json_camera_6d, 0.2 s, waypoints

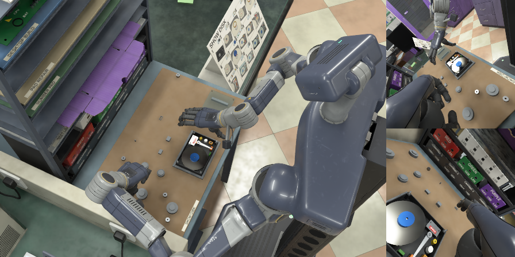R 31 10 1604, -12 35 93, -95 -31 0, 96, tips 15 -36 107, 21 130 107, 4 129 109, -12 129 105, -30 122 87. L -171 185 1399, -2 48 87, -58 71 -41, 10, tips 17 -29 106, 18 -65 107, 6 -43 74, -10 -40 66, -21 -39 60. Base. Camera 2359, 3 -48 -88
{"right": {"position": [0.031, 0.010, 1.604], "rotation": [-0.285, 0.883, -0.374, -0.951, -0.308, -0.003], "gripper": 0.096, "thumb": [0.015, -0.036, 0.107], "index": [0.021, 0.130, 0.107], "middle": [0.004, 0.129, 0.109], "ring": [-0.012, 0.129, 0.105], "little": [-0.030, 0.122, 0.087]}, "left": {"position": [-0.171, 0.185, 1.399], "rotation": [0.814, 0.517, -0.265, -0.581, 0.706, -0.406], "gripper": 0.010, "thumb": [0.017, -0.029, 0.106], "index": [0.018, -0.065, 0.107], "middle": [0.006, -0.043, 0.074], "ring": [-0.010, -0.040, 0.066], "little": [-0.021, -0.039, 0.060]}, "base": [0.000, 0.000, 0.000]}

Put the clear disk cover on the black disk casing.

{"right": {"position": [0.056, -0.038, 1.630], "rotation": [-0.346, 0.843, -0.412, -0.935, -0.347, 0.074], "gripper": 0.096, "thumb": [0.015, -0.021, 0.118], "index": [0.021, 0.115, 0.119], "middle": [0.004, 0.115, 0.120], "ring": [-0.012, 0.116, 0.116], "little": [-0.028, 0.112, 0.097]}, "left": {"position": [-0.170, 0.186, 1.399], "rotation": [0.815, 0.519, -0.259, -0.579, 0.706, -0.407], "gripper": 0.010, "thumb": [0.017, -0.029, 0.106], "index": [0.017, -0.064, 0.107], "middle": [0.006, -0.043, 0.074], "ring": [-0.010, -0.040, 0.066], "little": [-0.021, -0.039, 0.059]}, "base": [0.000, 0.000, 0.001]}
